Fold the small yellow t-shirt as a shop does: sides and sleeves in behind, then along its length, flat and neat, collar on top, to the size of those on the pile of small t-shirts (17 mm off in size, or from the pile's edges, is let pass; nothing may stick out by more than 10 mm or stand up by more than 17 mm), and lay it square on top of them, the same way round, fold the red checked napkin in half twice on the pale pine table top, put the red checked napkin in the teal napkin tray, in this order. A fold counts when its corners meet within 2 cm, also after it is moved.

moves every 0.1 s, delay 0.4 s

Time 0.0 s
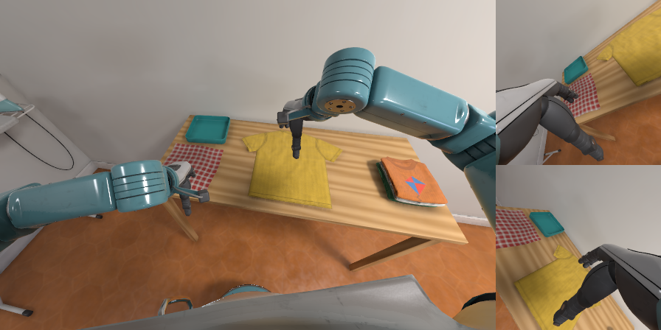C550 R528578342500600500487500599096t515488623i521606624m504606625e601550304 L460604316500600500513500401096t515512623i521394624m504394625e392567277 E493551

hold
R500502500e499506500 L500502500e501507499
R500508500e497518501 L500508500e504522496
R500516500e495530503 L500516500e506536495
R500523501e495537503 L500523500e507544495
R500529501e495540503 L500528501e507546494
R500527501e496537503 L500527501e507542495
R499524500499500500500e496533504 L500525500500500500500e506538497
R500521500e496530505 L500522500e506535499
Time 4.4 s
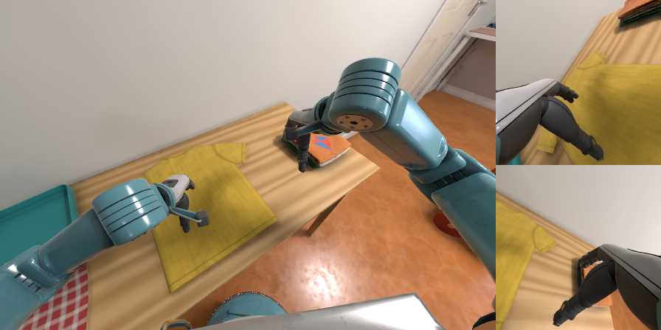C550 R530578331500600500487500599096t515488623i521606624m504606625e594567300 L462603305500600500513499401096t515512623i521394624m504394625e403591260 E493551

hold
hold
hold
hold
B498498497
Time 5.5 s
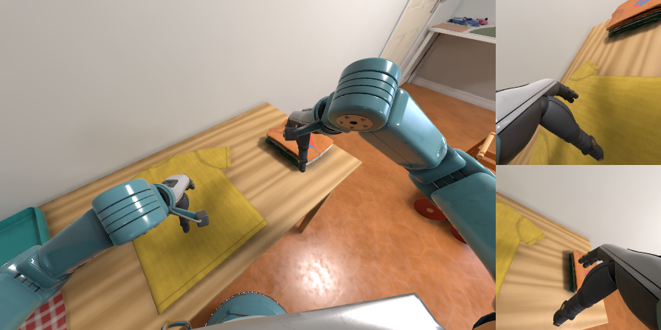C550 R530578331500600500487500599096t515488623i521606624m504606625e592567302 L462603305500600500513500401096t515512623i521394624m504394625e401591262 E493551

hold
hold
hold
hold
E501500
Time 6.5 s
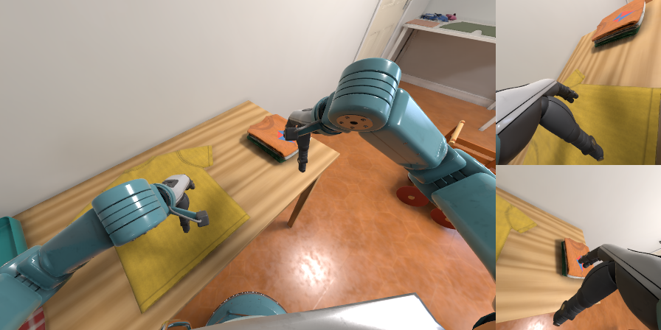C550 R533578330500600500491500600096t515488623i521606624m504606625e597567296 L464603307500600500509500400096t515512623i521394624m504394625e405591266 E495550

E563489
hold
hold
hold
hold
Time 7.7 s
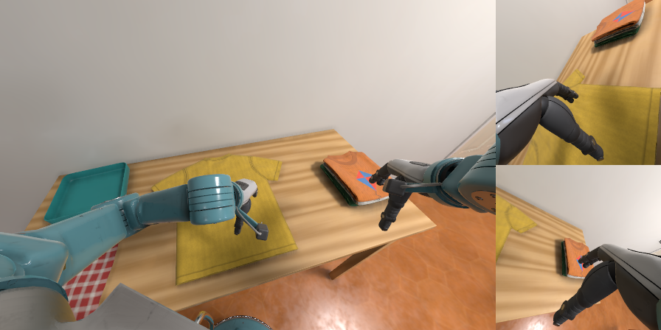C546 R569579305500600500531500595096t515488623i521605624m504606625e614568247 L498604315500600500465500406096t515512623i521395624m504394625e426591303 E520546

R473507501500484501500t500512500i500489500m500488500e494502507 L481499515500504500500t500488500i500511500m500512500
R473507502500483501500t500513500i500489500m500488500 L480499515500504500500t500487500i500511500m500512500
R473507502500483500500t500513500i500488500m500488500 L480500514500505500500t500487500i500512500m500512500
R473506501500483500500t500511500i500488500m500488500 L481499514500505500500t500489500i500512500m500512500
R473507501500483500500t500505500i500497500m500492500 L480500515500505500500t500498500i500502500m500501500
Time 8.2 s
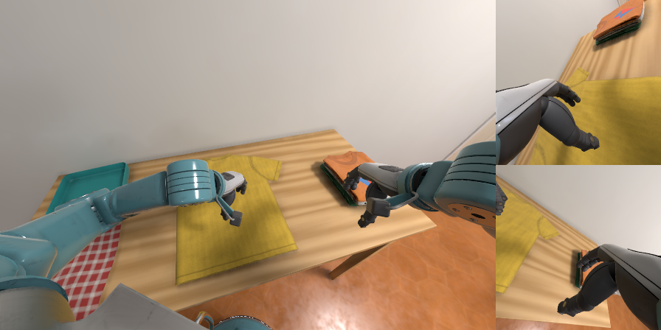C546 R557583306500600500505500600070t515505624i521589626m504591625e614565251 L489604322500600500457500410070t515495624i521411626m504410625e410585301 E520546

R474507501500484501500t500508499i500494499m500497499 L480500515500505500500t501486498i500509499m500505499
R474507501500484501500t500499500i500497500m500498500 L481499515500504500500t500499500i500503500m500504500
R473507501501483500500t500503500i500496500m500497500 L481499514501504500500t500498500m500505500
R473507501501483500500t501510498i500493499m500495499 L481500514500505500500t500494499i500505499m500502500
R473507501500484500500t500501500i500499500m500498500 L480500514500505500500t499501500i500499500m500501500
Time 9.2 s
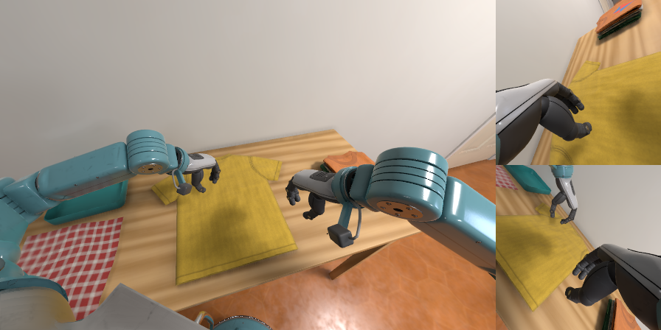C546 R528590307500600500447500584028t516526624i521568625m504570625e602570261 L468604337500600500442500418030t515475624i521431625m504428625e385565292 E520546

R469510494500484500500 L477504510500506500500
R465513489500484500500 L474507506500508500500
R464515486500483501500 L473509503500509500500
R464515485500483500500 L473509504500509500500
R464515485500484500500 L472509504500509500500
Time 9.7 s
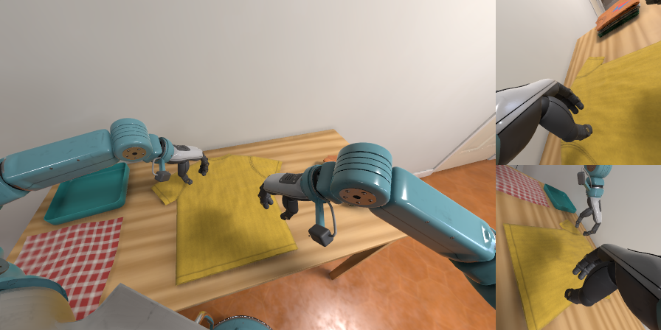C546 R514594307500600500424500564032t515524624i521570626m504570625e594572266 L458603344500600500435500424034t515478624i521429625m504429625e378554288 E520546

R464514485500484500500 L472509504500509500500
R464514485500484501500 L472509503500509500500
R464515486500484501500 L472509504500509500500
R463515486500484500500 L472509504500509500500
R463514485500483500500e472495510 L473509504500509500500
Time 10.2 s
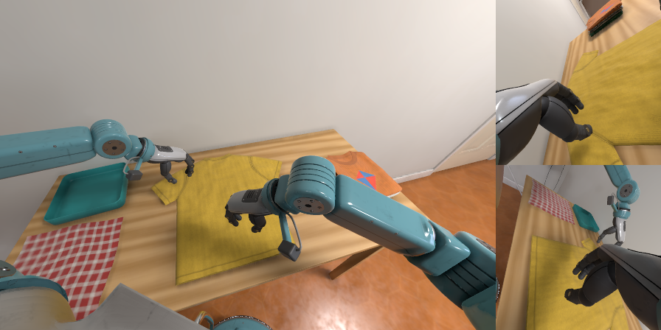C546 R495601300501600500408501539032t515523624i521570626m504571625e581575271 L443608346500600500424500435034t515478624i521429625m504429625e374539284 E520546

R464514485500483501500e475485513 L473509504500509500500
R465515485500484501500e474482513 L473509503500509500500
R464515486500484500500e468490508 L473509503500509500500
R464514486500484500500e463498503 L472509503500510500500
R464514485500484500500e461506497 L472509504500510500500
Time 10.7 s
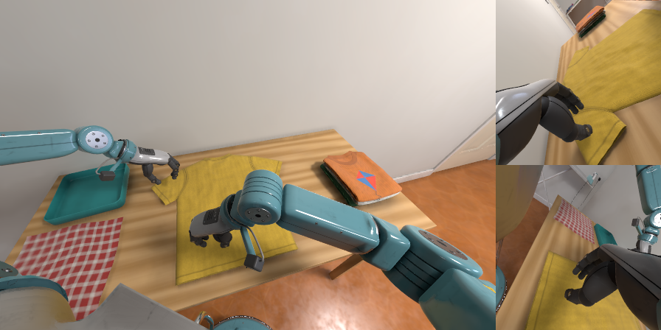C546 R474610292500600500400500506032t515523624i521570626m504571625e566574276 L428613349500600500414500450034t515478624i521429625m504429625e374535283 E520546

R466514486500485501500e462508493 L475508504500509501500
R478508491500490501500e475505494 L484505502500505501500
R492503497
hold
hold
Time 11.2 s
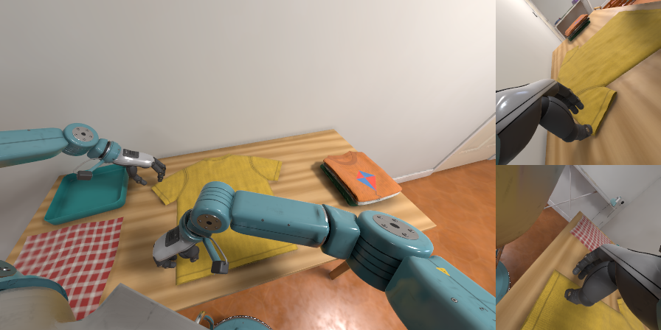C546 R457617285500600500402500480032t515523624i521570626m504571625e547573277 L414617351500600500407500463034t515478624i521429625m504429625e374539283 E520546

hold
R502506500 L500507499501500499500
R503513499500500501500 L501513498
R503516499 L502516498501500498500
R503514500500501502500 L502515499
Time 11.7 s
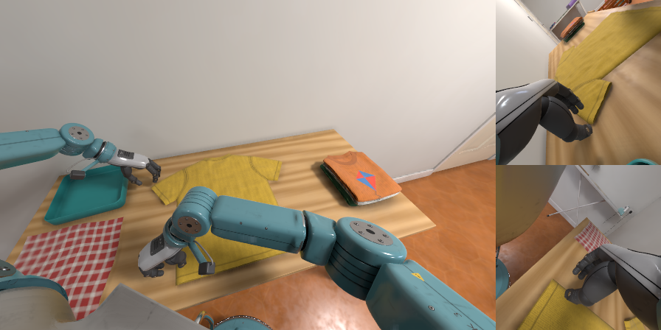C546 R453619283500600500403500474032t515523624i521570626m504571625e545574276 L412618351500600500406500466034t515478624i521429625m504429625e374540284 E520546

R502509500 L501510499
hold
hold
hold
R500501500
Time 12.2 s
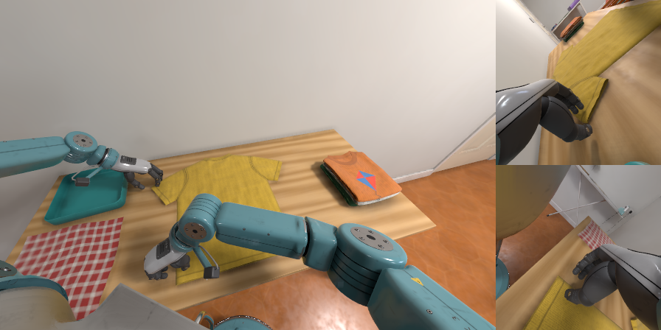C546 R454625283498600500403498475032t515523624i521570626m504571625e547578274 L413625350502600501406502466034t515478624i521429625m504429625e375544284 E520546

R500502500 L500501500
R500503500 L500503500
R500503500 L500503500
R500503500 L500503500
R500503500 L500503500
hold
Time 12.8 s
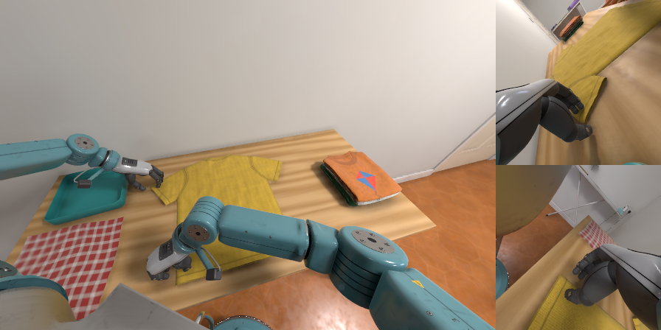C546 R454626283498600500403498475032t515523624i521570626m504571625e547578274 L413626350502600501406502466034t515478624i521429625m504429625e375544284 E520546

R500502500
hold
Rt501500500
Li500499500
L500502500
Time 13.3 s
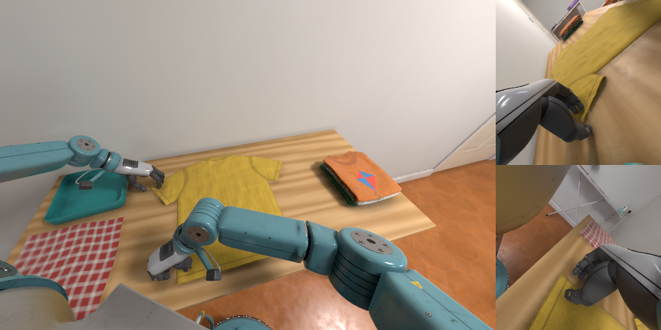C546 R454627283498600500403498475032t515523624i521570626m504571625e547578274 L413627350502600501406503466034t515478624i521429625m504429625e375545284 E520546

R500502500500500498500 L500502500501501498500
R500503500501500497500 L499502500501501497500
R500503500501500497500 L499503500501500497500t500499500
R500502500500500499500
hold
R500503501 Lt500500501
hold
Rt501500501
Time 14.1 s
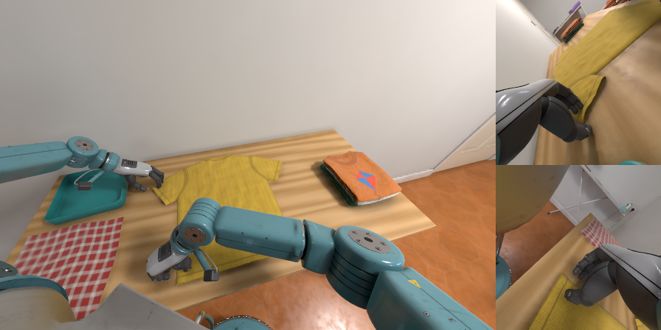C546 R454627283501600501403501475032t515523624i521570626m504571625e545577274 L412627351505600503406506466034t515478624i521429625m504429625e375545284 E520546

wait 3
Rt502501500
hold
R501503500500500499500 L501503501499500501500
R501503500500500498500 L501503501499500503500
R500503500500500498500 L501503501499500503500t500501500
hold
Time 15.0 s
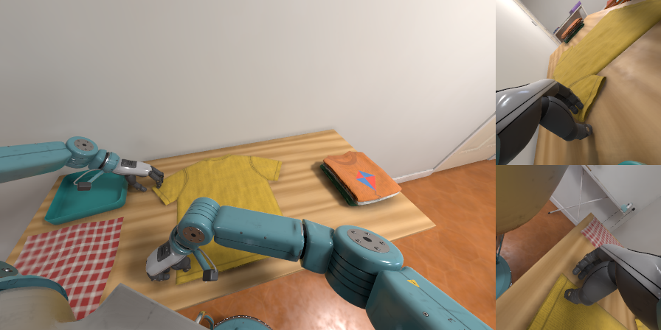C546 R454627283501600501403501475032t515523625i521570626m504571625e545577274 L412626351505600502406506466034t515477625i521429625m504429625e375545284 E520546

Rt501500500
L500502500
hold
Rt501500499
Ri500501500 Lt500501499
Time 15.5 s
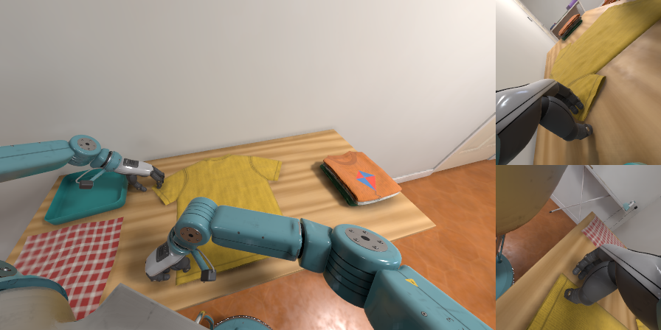C546 R454627283503600501403503475032t515523625i521570625m504570625e544577275 L413627351501600501406502466034t515478625i521429625m504429625e375545284 E520546

Li500500501
Rt501500500
Rt500501500i500498500m500497500 Lt500498500i500502500m500502500
R502503501t500503500i500496500m500495500 L501503500t500496501i500506500m500504501
R503503501m500495500 L502503501m500504501
R504503502t500503500i500495500m500495500 L502502501t500496500i500506500m500505500
R504503502t500503501i500495500m500495500 L502503501t500495500i500506500m500506500
R504503502t500503501i500495500m500495500 L502503501t500495500i500506500m500506500
R504503502t500504500i500494500m500495500 L502503501t500496500i500506500m500505500
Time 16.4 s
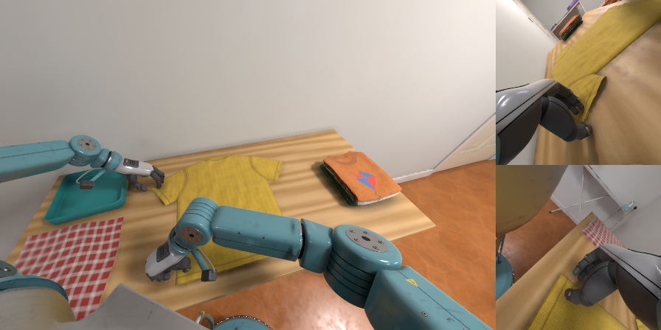C546 R454627283503600501403503475028t515525624i521568625m504566625e545577275 L413627351502600501406502466028t515476625i521433626m504432626e375546285 E520546

R504503502t500505500i500494500m500495500 L502503501t500495500i500507500m500506500
R504503502t500504500i500494500m500495500 L502503501t500495500i500507500m500506500
R504503502t500504500i500494500m500495500 L502503501t500495500i500507499m500506500
R504503502t500505500i500493500m500495500 L502503501t500495500i500508499m500506500
R504503502t500505500i500493500m500494500 L502503501t499495500i500507499m500506500
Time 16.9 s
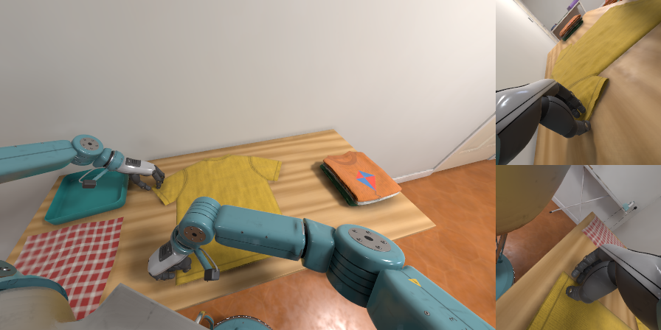C546 R456627283503600501403503475014t515531624i521561626m504558626e546577275 L415626352502600501406502466012t516468625i521441626m504441626e375546285 E520546

R504503502t500505500i500492499m500494500 L502503500t499495500i500506499m500506500
Rt500505500i500492498m500494499 L501503500t500494500i500505499m500506500
Rt500505500i500493498m500495499 Lt500493500
Rt500502499i500497499m500498498 Lt500493499i500503499m500501499
R501503501t501516494i498488495m501492496 Lt502480493i498512495m500506497
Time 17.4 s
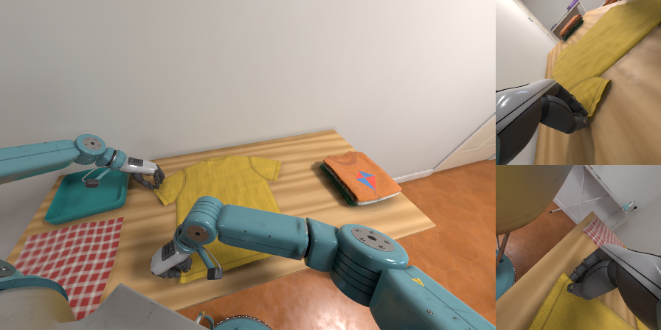C546 R457627284503600501403503475001t515536625i521553626m504552626e547577275 L416626352502600501406502466000t515464625i521449626m504449626e375547285 E520546

Rt503530486i497479490m501488493 Lt504466484i497521490m501511494
R501502501t505540479i497473486m501484492 Lt506458477i496527485m501513493
Ri497473485 Lt507462478
hold
Rm501489493 Li496523486
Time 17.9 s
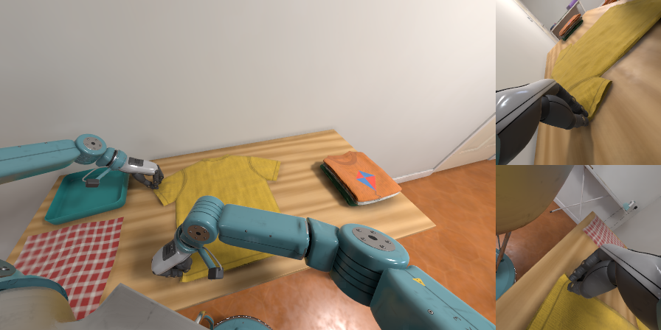C546 R457627284503600501403503475000t515537625i521551626m505548625e547577275 L416627352501600501406502466000t513458625i521454624m504455624e375547285 E520546

Lt507466480
Lm501511493
hold
Ri496472485
R501501500 L500500500
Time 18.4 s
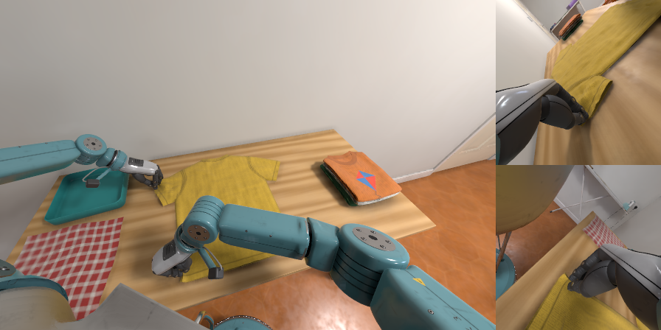C546 R457627284503600501403503475000t516538625i522551626m504544624e547577275 L416627352501600501406502466000t513455623i522454624m504455624e375547285 E520546

R501499500 L500498500
R500497501 L501495500
R500495501 L501494500
R500494500 L501493501
R501494500 L500493501
R501496500 L500495500
R500498500
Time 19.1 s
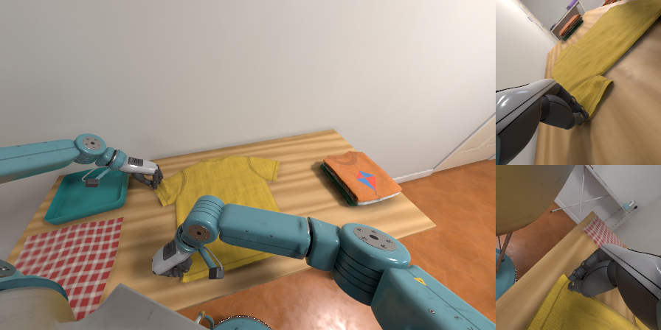C546 R458626284503600501403504475000t516538625i522551626m504544624e548576275 L416625352501600501406502466000t513454623i522455624m504455624e375546285 E520546

L500500500
hold
Lt502503501i500495501m500494501
hold
Lt502498500i499500500m500497500
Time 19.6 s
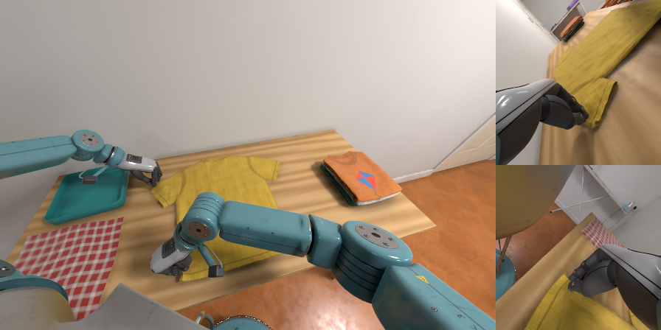C546 R458624284503600501403503475000t516538625i522551626m504544623e548576276 L416623352501600501406502466000t513454623i522455624m504455624e375545285 E520546

Lt503479490i498515493m500505497
Lt502482491i498513494m500504497
Lt502493496i501507497m500501499
Lt502497498i504504499m500499501
Lt501501500i501501500m499498502
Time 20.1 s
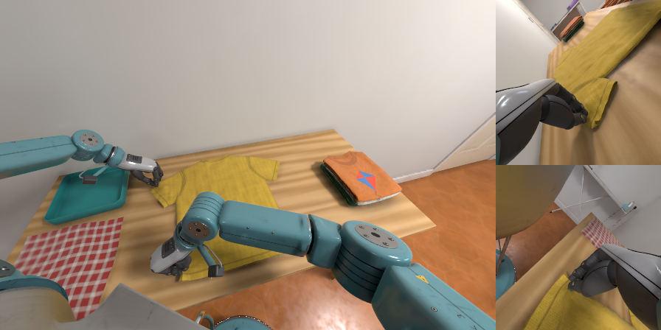C546 R458624284503600501403503475000t516538625i522551626m504544623e548576276 L416623352502600501406502466000t513455624i520449626m504451624e375545285 E520546

L498500496500501499500t500506501i501496501m499494502
L497501493t500515501i501486502m498485502
L497501494500501499500t500522500i501485500m500484500
L499501498t500518500i500480500m500485499
L500501500i499489499m501490499
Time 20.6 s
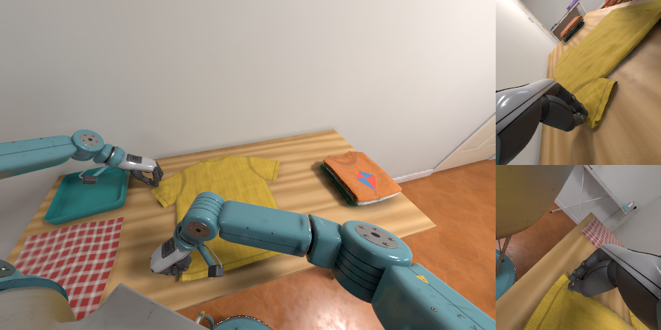C546 R458624284503600501403503475000t516538625i522551626m504544623e548576275 L416623351502600501406503467000t514458623i522447626m503447626e375544284 E520546

Lt501504500i499495499m501494500
L500502500
Lt501500501
L500503500i499500500m501500500
L500503500
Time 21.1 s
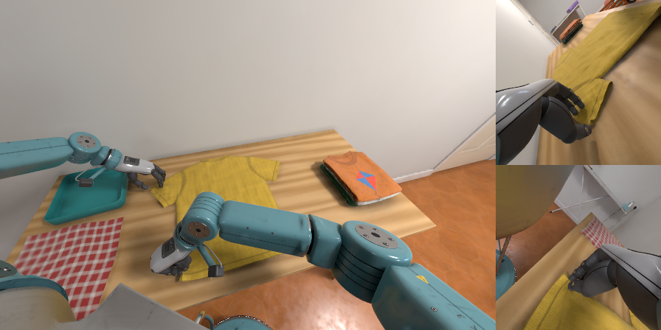C546 R458624284503600501403503475000t516538625i522551626m504544623e548576276 L415624350503600501405503468035t514478623i522428626m503429625e375543284 E520546

L500504500t501499500i499501500
L500504500
hold
hold
hold
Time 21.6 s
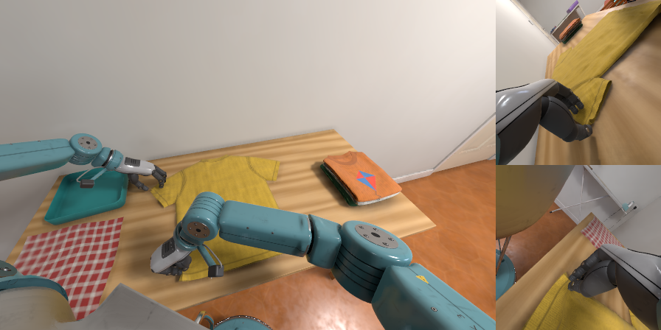C546 R458624284503600501403503475000t516538625i522551626m504544623e548576276 L415625350503600501405503468035t515478624i521428626m504429626e375544284 E520546

L500501500
L500502500
L500504500
L500504500
L500504500
R500500500 L500505500m500501500
hold
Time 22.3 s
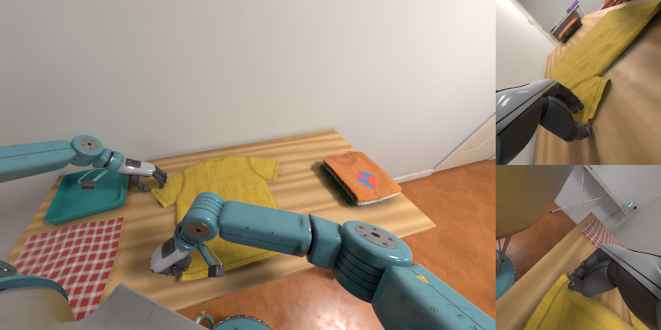C546 R458624284503600501403503475000t516538625i522551626m504544623e548576276 L415627350503600501405503468034t515477624i521429625m504429626e375545284 E520546

L500504500
Lt499499501
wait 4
Lt499493500i500505500m500505500
L502504500
L503504500t499493499i500506500m500505500
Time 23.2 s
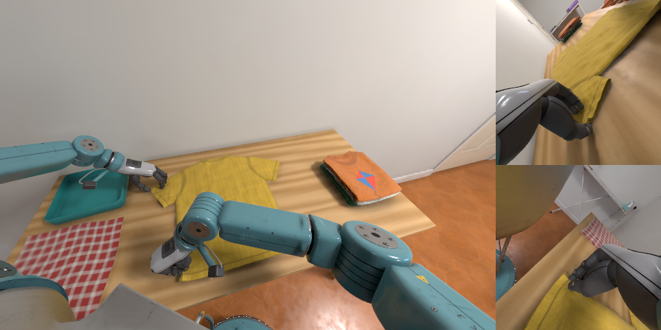C546 R458624284503600501403503475000t516538625i522551626m504544623e548576276 L415627350502600501405503467033t516477625i521429625m504429625e375546285 E520546

L504504501t500491499i500506500m500505500
L504503501i500506500m500505500
L504503501500501500500i500506500m500505500
L503504501t500495500i500506500m500505500
L503504500t500495500i500506500m500505500
L502504500t500495500i500506500m500505500
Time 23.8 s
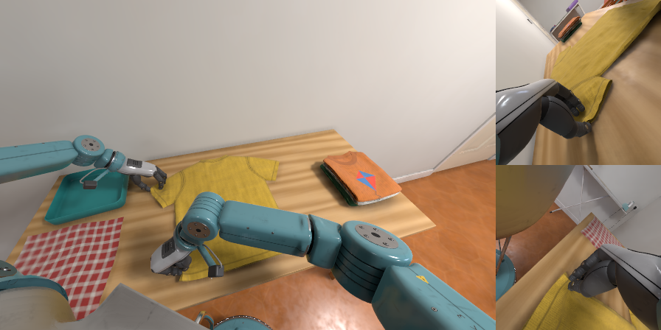C546 R458624284503600501403503475000t516538625i522551626m504544623e548576276 L416626350502600501405503467020t515471625i521437626m504436625e375546285 E520546

L502504500t500494500i500506500m500505500
L501504500t499494500i500506500m500505500
Lt499493500i500507499m500505500
Lt499491499i500506498m500506500
Lt499496499i500504499m500506500
